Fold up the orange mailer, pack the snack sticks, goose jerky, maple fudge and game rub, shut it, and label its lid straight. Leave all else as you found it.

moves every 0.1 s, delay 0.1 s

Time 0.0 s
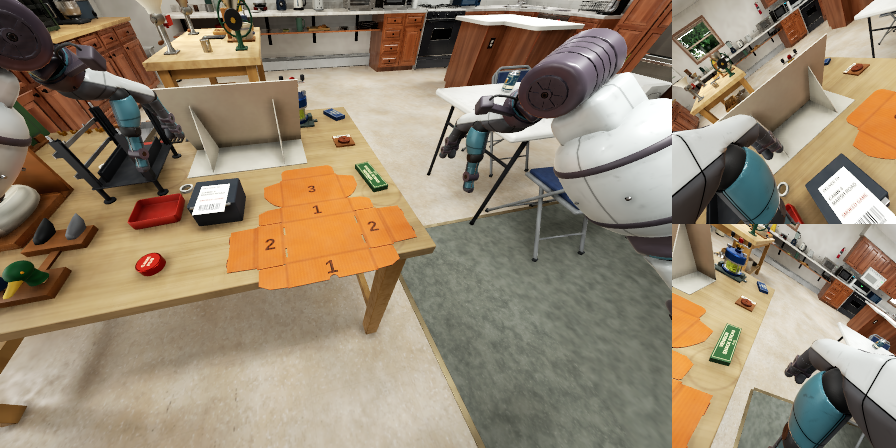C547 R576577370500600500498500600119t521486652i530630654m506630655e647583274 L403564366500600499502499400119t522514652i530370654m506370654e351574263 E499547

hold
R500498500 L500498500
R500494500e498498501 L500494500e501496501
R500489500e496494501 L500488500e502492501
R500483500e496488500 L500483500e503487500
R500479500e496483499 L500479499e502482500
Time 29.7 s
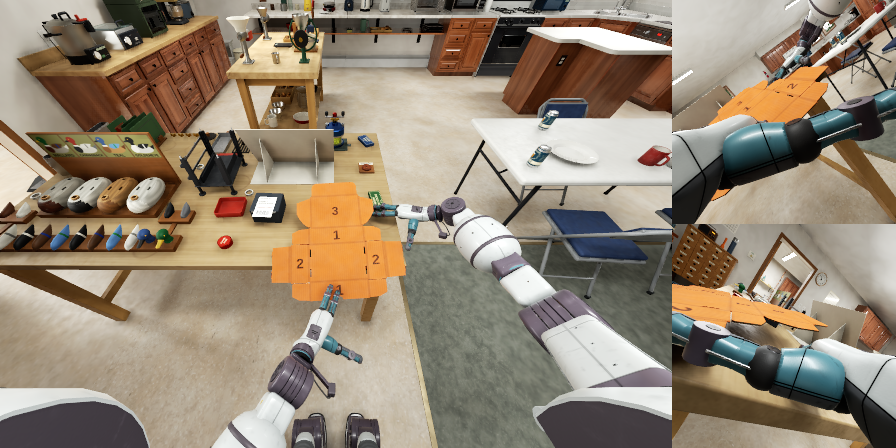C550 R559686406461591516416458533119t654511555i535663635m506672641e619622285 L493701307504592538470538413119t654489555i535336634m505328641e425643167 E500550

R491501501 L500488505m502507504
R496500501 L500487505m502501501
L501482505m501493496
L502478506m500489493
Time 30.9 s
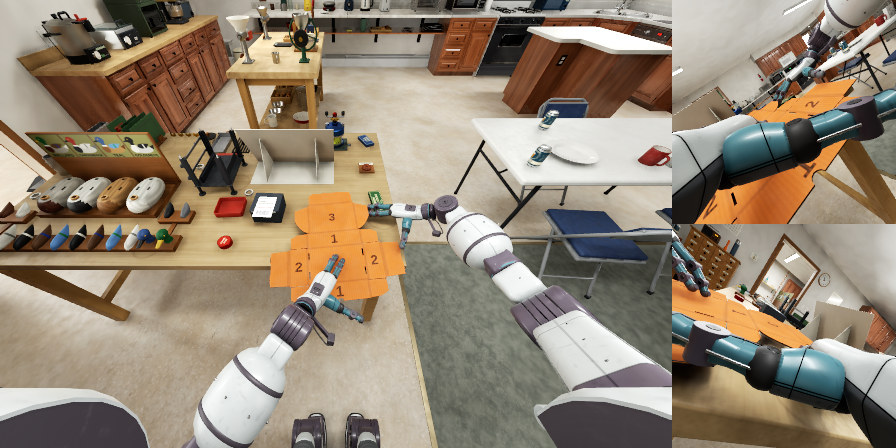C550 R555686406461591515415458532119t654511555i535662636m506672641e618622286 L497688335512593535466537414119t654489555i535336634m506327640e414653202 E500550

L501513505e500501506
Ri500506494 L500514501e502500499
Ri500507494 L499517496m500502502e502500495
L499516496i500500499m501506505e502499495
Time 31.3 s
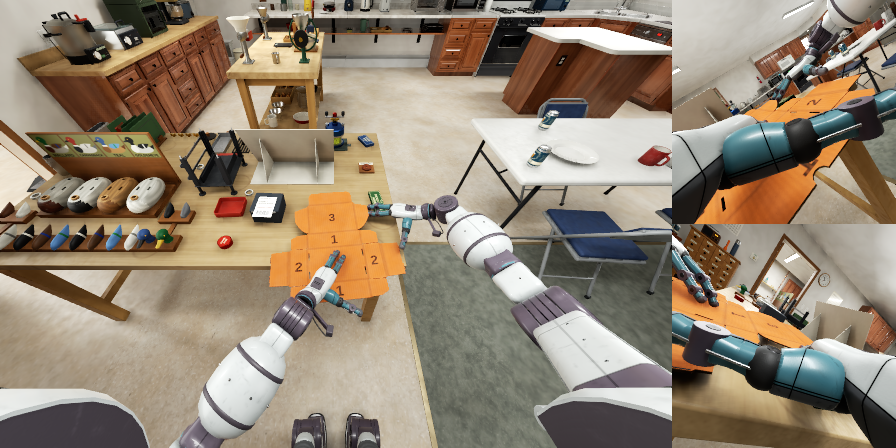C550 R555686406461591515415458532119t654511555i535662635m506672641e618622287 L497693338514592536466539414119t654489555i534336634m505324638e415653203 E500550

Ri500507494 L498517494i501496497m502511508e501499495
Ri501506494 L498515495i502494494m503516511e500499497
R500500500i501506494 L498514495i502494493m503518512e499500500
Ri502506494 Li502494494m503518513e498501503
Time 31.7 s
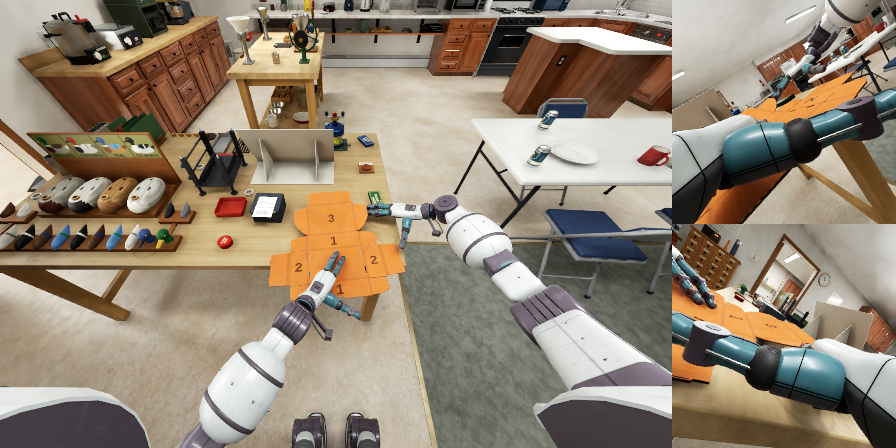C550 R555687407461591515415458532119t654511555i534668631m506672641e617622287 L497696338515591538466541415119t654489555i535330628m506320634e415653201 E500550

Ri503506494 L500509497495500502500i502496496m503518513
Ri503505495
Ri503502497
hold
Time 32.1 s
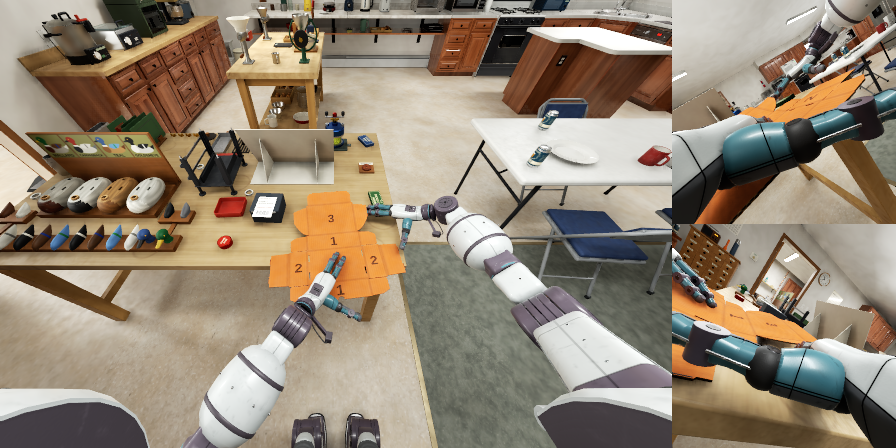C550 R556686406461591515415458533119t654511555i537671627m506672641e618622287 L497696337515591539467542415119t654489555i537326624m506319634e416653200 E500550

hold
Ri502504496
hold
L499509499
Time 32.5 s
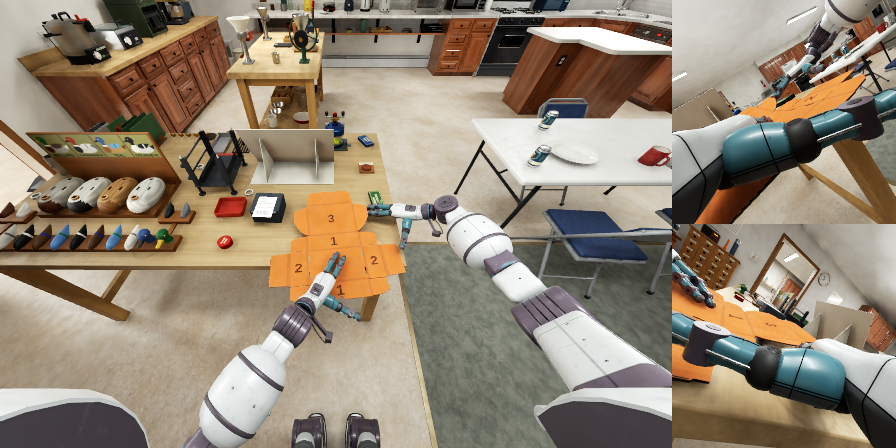C550 R555686406461591514415458533119t654511555i537670629m506672641e618622287 L497696337515591539467542415119t654489555i537326624m506319634e416653200 E500550

L498512500
R499496502501497501500 L498514500
R498489507501489503500
R496481510501482505500i502502498 L499512500
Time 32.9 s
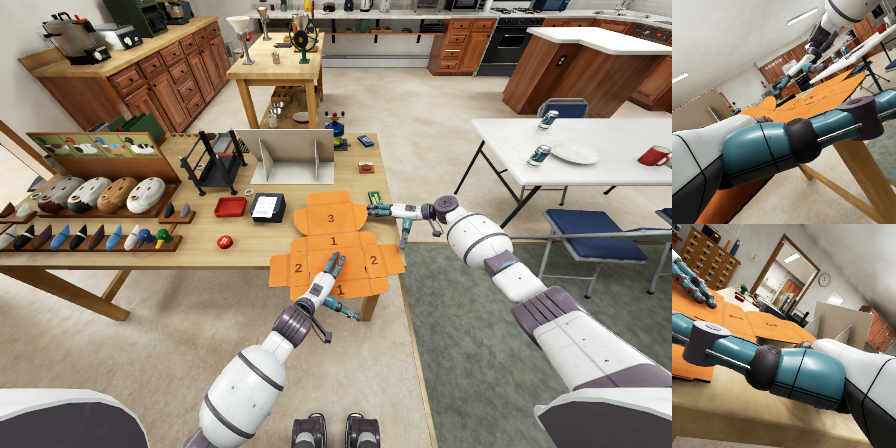C550 R555685407460590514415457530119t654511555i537671627m506672641e616621290 L496697338516590540467543416119t654489555i537326624m507317632e416653200 E500550

R494474508502477507500
R495470502503478506500e483476536
R497467494504481502500 L500510499
R500468489503485498500
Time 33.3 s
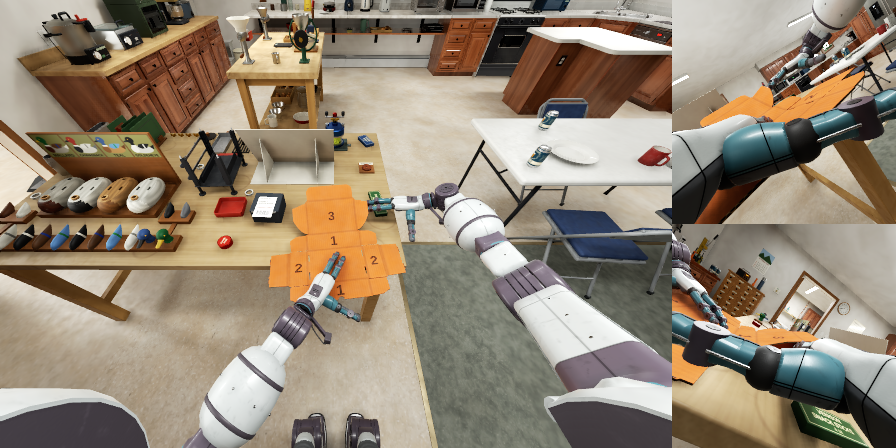C550 R554675408450587505413450503119t654511555i538670628m506672641e610613302 L497698338516590541467544417119t654489555i537326624m508317632e416653199 E500550

R501476487502489497500
R500483491501493497500
R499491497
hold
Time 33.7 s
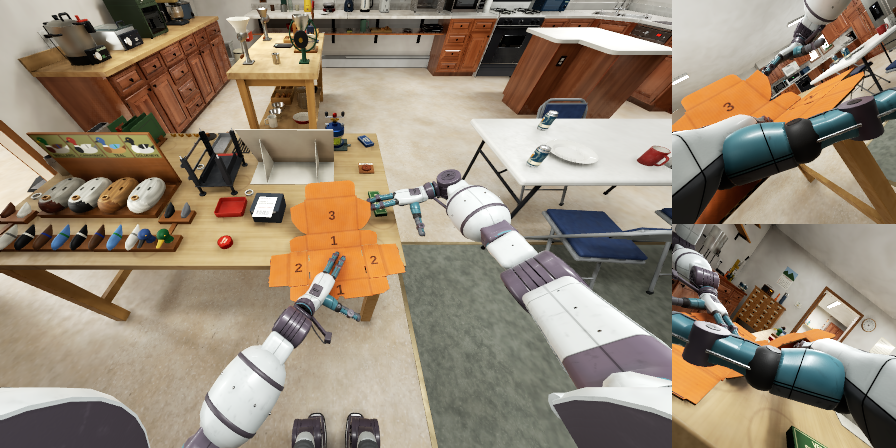C550 R554666404454589501412454490119t654511555i538671628m506672641e613611302 L496698338516590541467544416119t654489555i537326624m507318632e416653200 E500550

R500500501
hold
R500501501
R500509506500502501500
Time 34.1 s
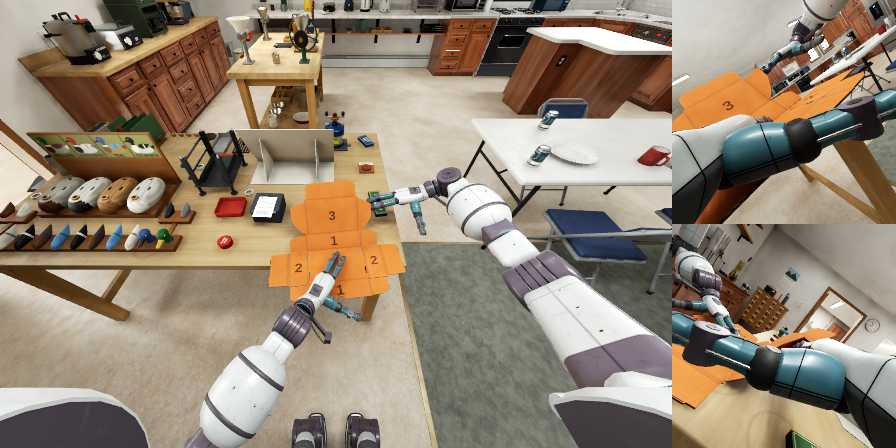C550 R554666403454589501412454489119t654511555i538671628m506672641e613611302 L496698338516590541467544416119t654489555i537326624m507318632e416653200 E500550

R499521512499506503500
R496536513498511503500
R493544509497516501500
R485541502497516499500i502502498e498522481
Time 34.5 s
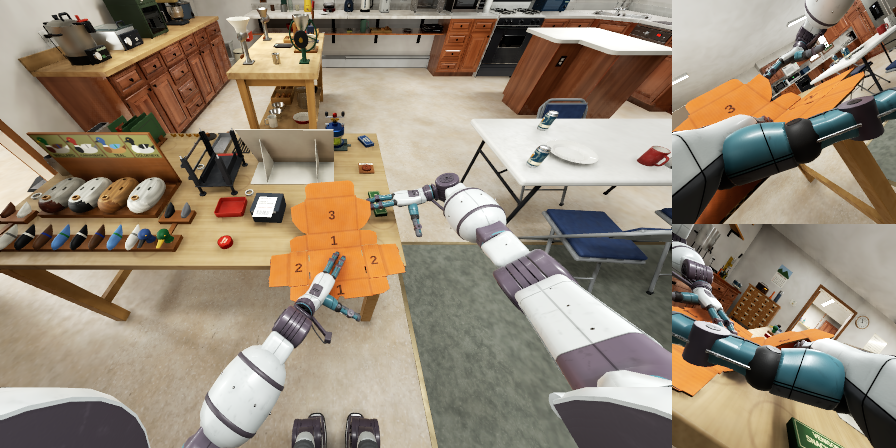C550 R553675407451587504413451500119t654511555i538672626m506672641e608615302 L497698338516590541467544416119t654489555i537326624m508318632e416653199 E500550

R474531495498513498500e502521477
R469508491501504500500i502502497
R470486487503494503500
R479467483504486501500i502502497
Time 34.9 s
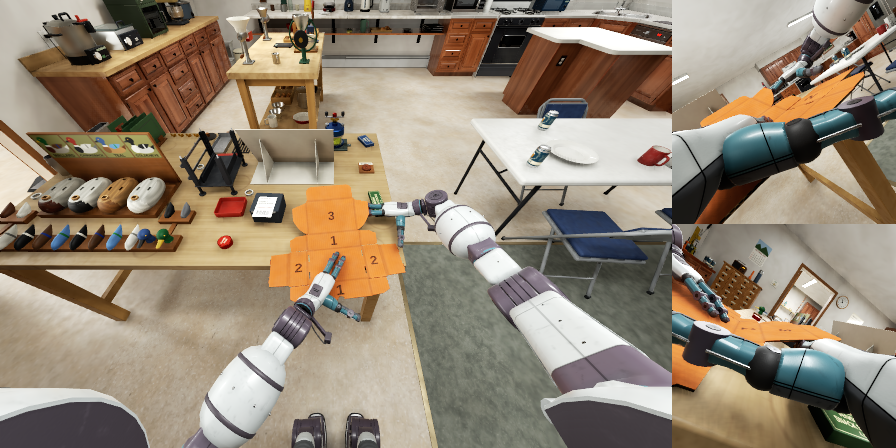C550 R543683405452588508413452512119t654511555i539672626m506672641e608621296 L496697338516590541467544416119t654489555i537326624m507318632e416653200 E500550

R488462477504484496500
R496461471502485489500e531483494
R500464465500488485500e536478493
R501469461498492482500e537476491
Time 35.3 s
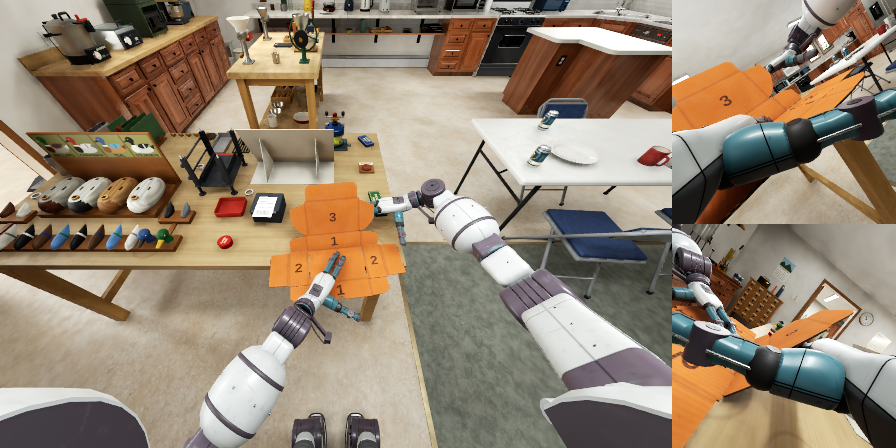C550 R539669395460592503409460492119t654511555i539670628m506672641e619615294 L496697338516590541467544416119t654489555i537326624m508318632e416653199 E500550

R503474459497495482500i502505495e535477489
R504483455497498484500
R506491453498501488500i503503496
R506500456499502492500
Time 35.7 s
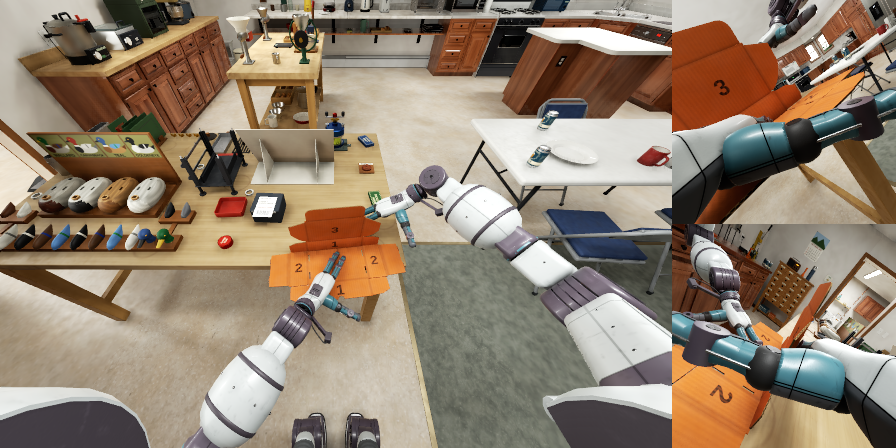C550 R542660377484599500402484488119t654511555i540674624m506672641e633607287 L497698338516590541467544416119t654489555i537326624m508318632e416653200 E500550

R505507462500502495500i503501498
R503510472500501498500i502502498
R503509480i502502498
R501506490499500500500i502501498
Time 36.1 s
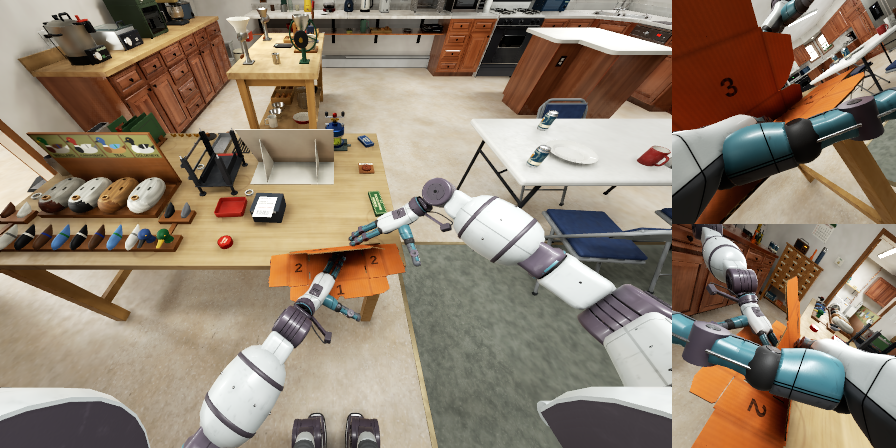C550 R544662363490600500401491492119t654511555i541676621m506672641e640606278 L496698338516590540467543416119t654489555i537326624m507318632e416653200 E500550

Ri502500499
R499497511500499500500i502501497
R500491524500498501500i502503496
R499491541499497505500
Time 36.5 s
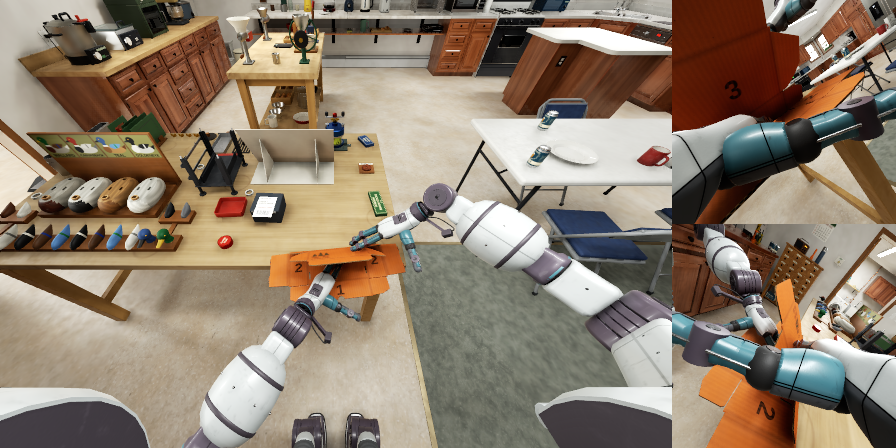C550 R544662364490600500401490491119t654511555i542675622m506672641e639606280 L496697338516590540467543416119t654489555i537326624m507318632e416653200 E500550

R499497553499496508500i502503496e471504534
R499509559501497512500i502502497e465509534
R500518559504499514500i502502497
R510523550508502510500
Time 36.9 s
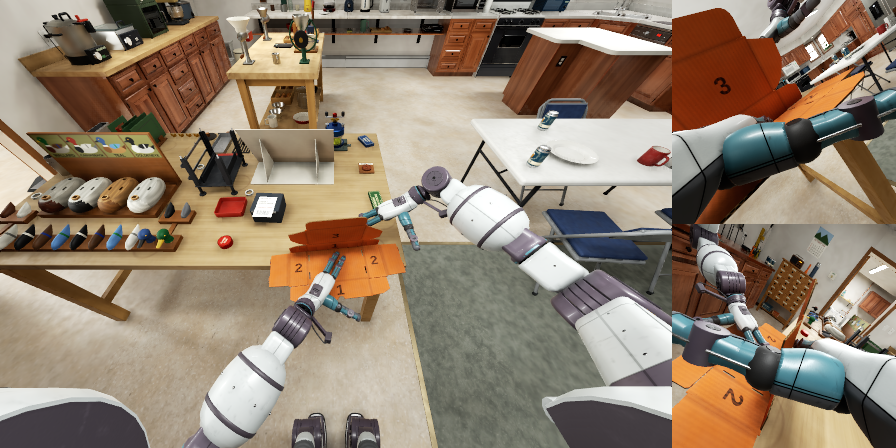C550 R543662384477597499404477487119t654511555i544676621m506672641e626610293 L497697338516590541467543416119t654489555i537326624m508318632e416653199 E500550

R523519541513505503500i502503496
R538513528517508492500
R546510516519509484500
R543507510518509481500
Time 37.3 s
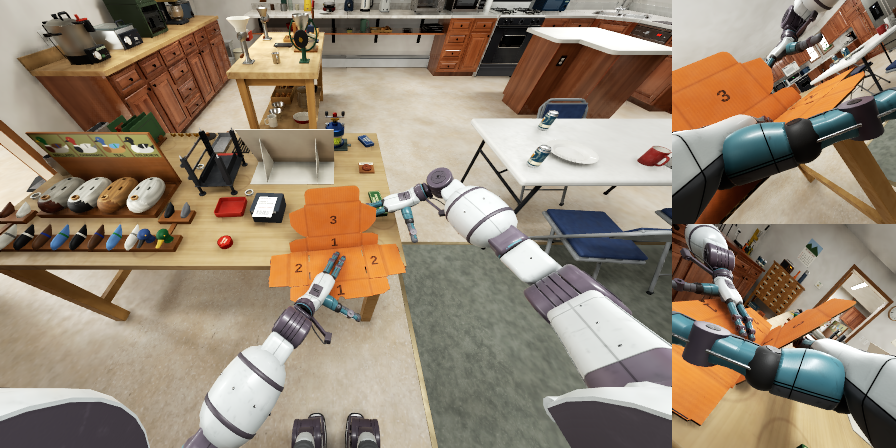C550 R553669399477596517403478490119t654511555i545678619m506672641e627610290 L497697338516590541467544416119t654489555i537326624m508318632e416653199 E500550

R534507506514507483500i501501498e527487481
R520506505509505489500
hold
hold
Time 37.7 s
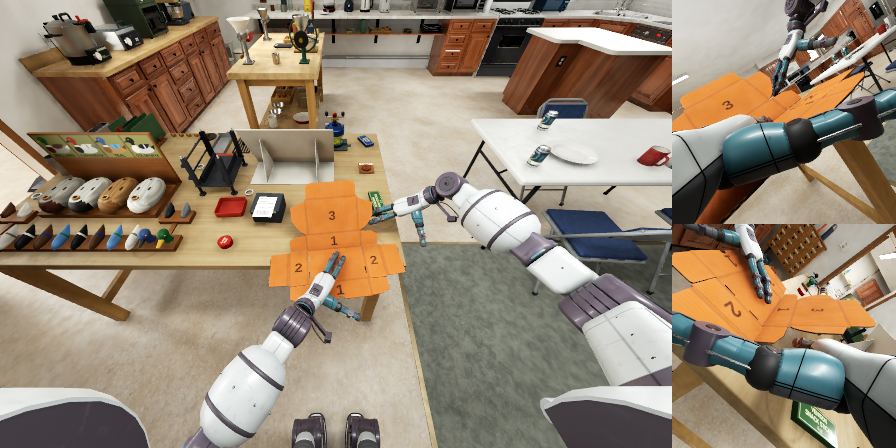C550 R565671403498594535400499497119t654511555i546676621m506672641e634607286 L497698338516590540467543416119t654489555i537326624m508318632e416653200 E500550

hold
hold
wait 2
R501502501500500499500
hold
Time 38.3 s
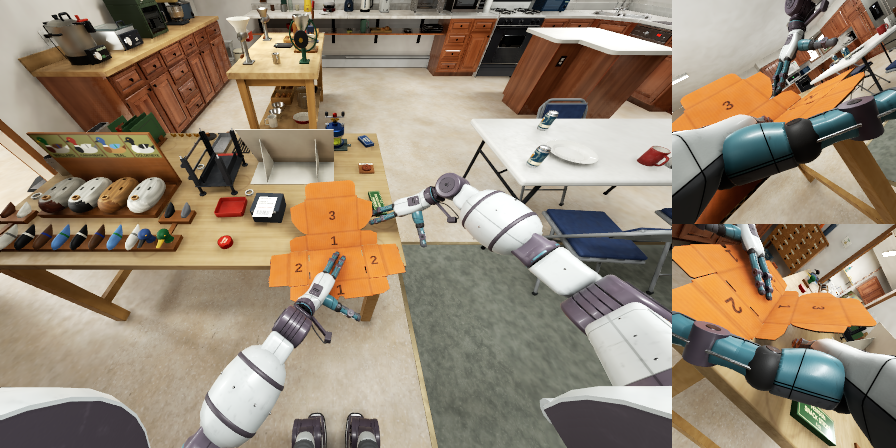C550 R565671403498594535400499497119t654511555i546676621m506672641e634607286 L497698338516590540467543416119t654489555i537326624m508318632e416653200 E500550

hold
hold
Ri491496506
Ri489491510
Ri491491509
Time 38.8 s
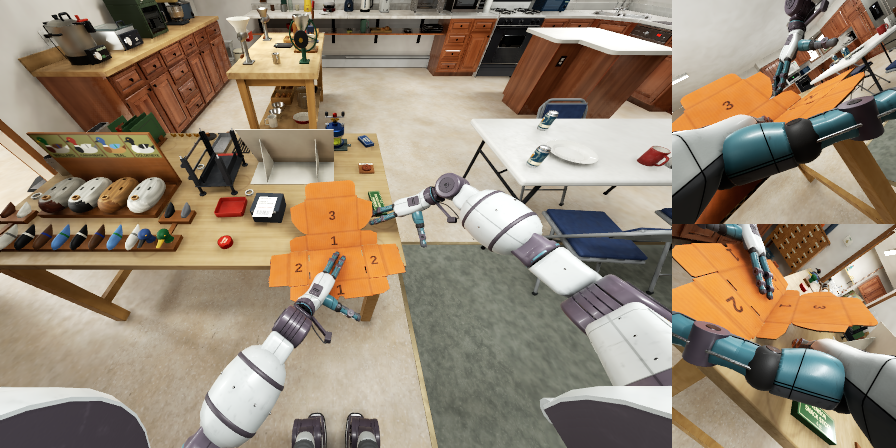C550 R565671403499594535400500497119t654511555i541673625m506672641e634607286 L497698338516590540467543416119t654489555i537326624m508318632e416653200 E500550

Ri497495505
hold
Ri500502498
Ri499500500
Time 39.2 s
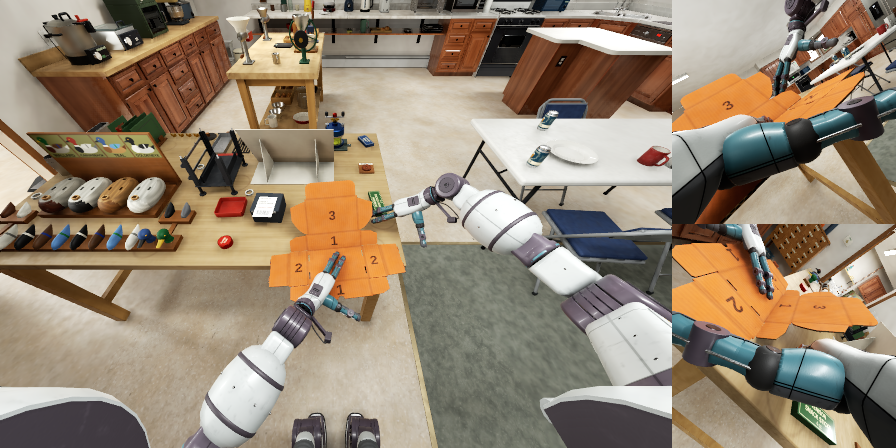C550 R565671403499594535400500497119t654511555i535664634m506672641e635607286 L497698338516590540467543416119t654489555i537326624m508318632e416653200 E500550

Ri499500500
Ri500501499
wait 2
R496508491
R491516480499500500500i500503498
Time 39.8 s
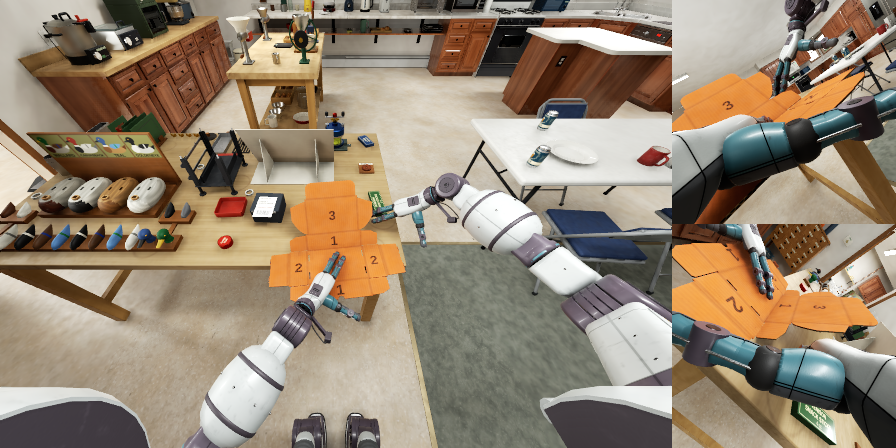C550 R565671403499594535400500497119t654511555i534662635m506672641e635607285 L497698338516590540467543416119t654489555i537326624m508318632e416653200 E500550

R490519467
R492514462i500501499
R496509457
R499505455i502499501
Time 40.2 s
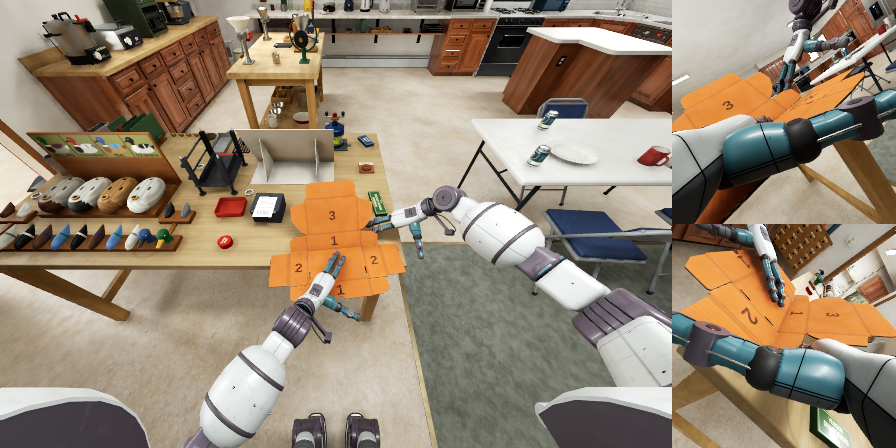C550 R562677389499594534400500497119t654511555i533664634m506672641e640609275 L497698338516590541467544416119t654489555i537326624m508318632e416653200 E500550

R500502455i503499500
R497500457i504501499
R489501465i503503497e514493482
R480500475i502504496
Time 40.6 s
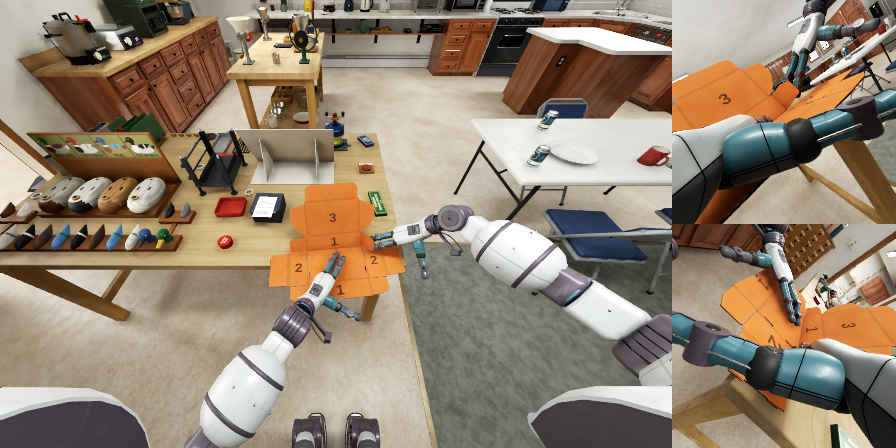C550 R562678373499594535400500497119t654511555i536662635m506672641e647607265 L496698338516590540467543416119t654489555i537326624m508318632e416653200 E500550

R473501488i499503498
R471501495i498500501m501502499
R474501501i497498502m502504497
R481501504i498497502m502506496
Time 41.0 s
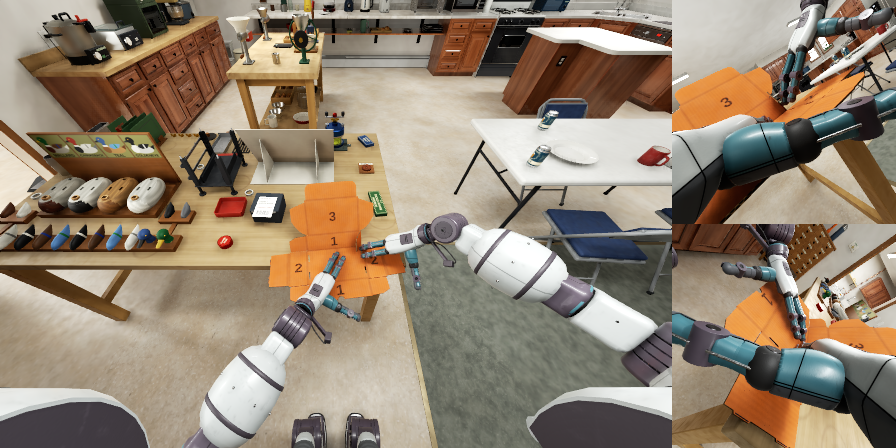C550 R551677365499594534400500497119t654511555i536666632m506671642e646608265 L497697338516590540467543416119t654489555i537326624m508318632e416653200 E500550

R489501504m501505496
Rm499503498
R500501501m498499501
Rm496495504
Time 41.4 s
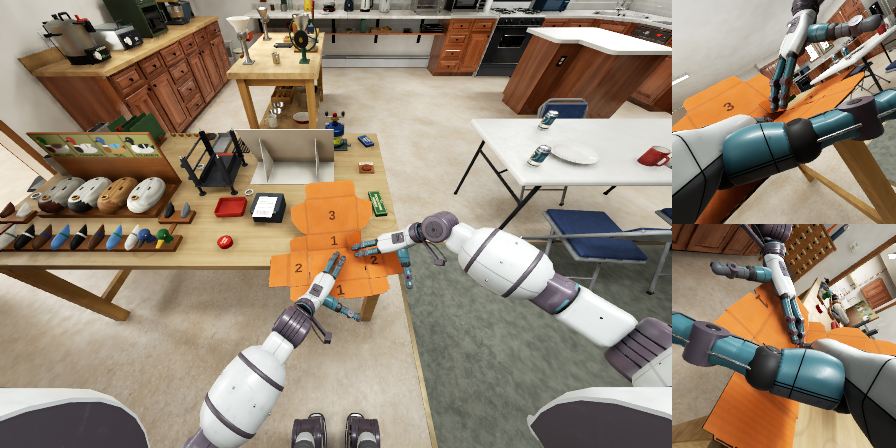C550 R547677366499594534400500497119t654511555i535664633m507676638e644610266 L497697338516590541467543416119t654489555i537326624m508318632e416653200 E500550

Rm496491506
Rm497490506
Rm499492504
R504501499m502498501
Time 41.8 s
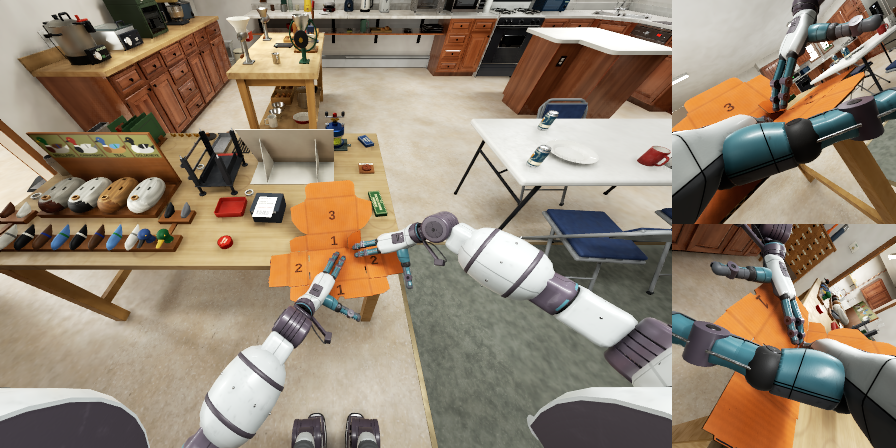C550 R547677366499594534400500497119t654511555i535664633m503667644e644610266 L497697338516590540467543416119t654489555i537326624m508318632e416653200 E500550

R514501493m505505496
R528500487m507512492
R542498484m505512492
R546498479499501501500m500504498
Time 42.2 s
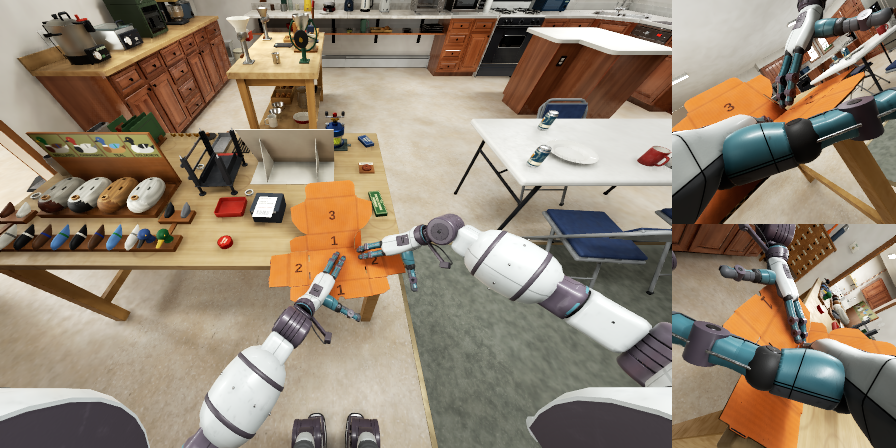C550 R555677363499594534400500497119t654511555i535664633m509674639e651605260 L497697338516590541467544416119t654489555i537326624m508318632e416653200 E500550

R536500466498506505500m497497502
R521504452497511508500m496495504 L500508500
R507505442496515510500 L501500502
R500505439496516511500 L502490502493499504500
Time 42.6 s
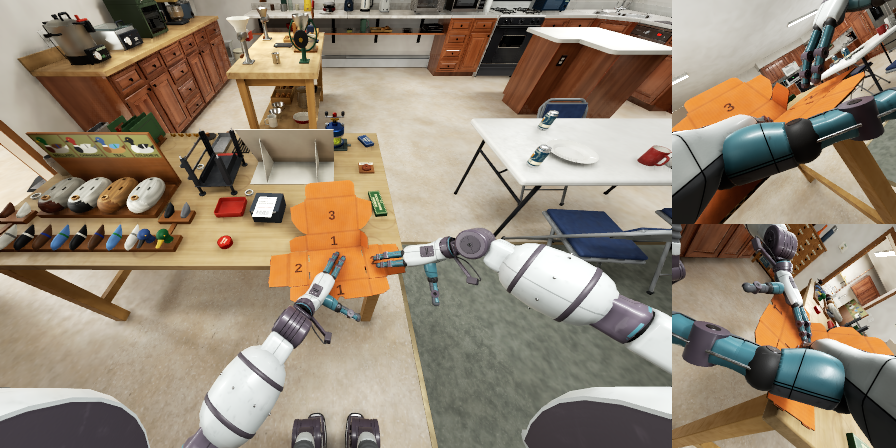C550 R567677347495595532401492507119t654511555i535664633m507673640e662593243 L496697338516590540467543416119t654489555i537326624m508318633e416653200 E500550

R496506438496516512500 L502480494494498506500
R494508440496516512500 L500477488495500508500m502514510
R486510447497514512500 L496481496495509509500m502510507e480497519
R477512455498512512500e502497479 L490487510495518510500m501505503e463493542
